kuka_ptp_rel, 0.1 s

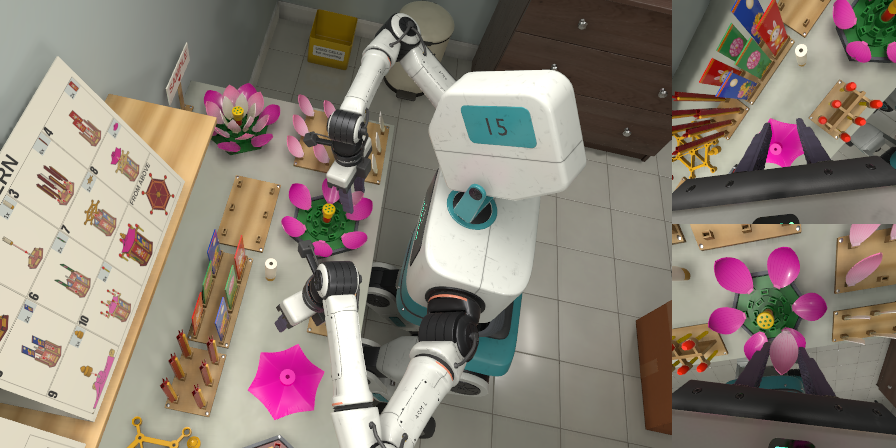R joints 113 29 -92 114 -56 93 -83, 300 -80 122, -21 -2 -98, -20 -98 6, 50. L joints 134 69 -104 134 -73 93 25, 346 260 148, 24 0 -97, -63 -76 -16, 46. Torso joints 212. Base. Camera 286 651 1265, 3 -49 -87, -96 -27 12

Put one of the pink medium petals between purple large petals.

R: PTP_REL {A1 -2.36, A2 -1.23, A3 0.43, A4 0.14, A5 -1.18, A6 -0.64, A7 -4.60}
R: GRIP(40.7)
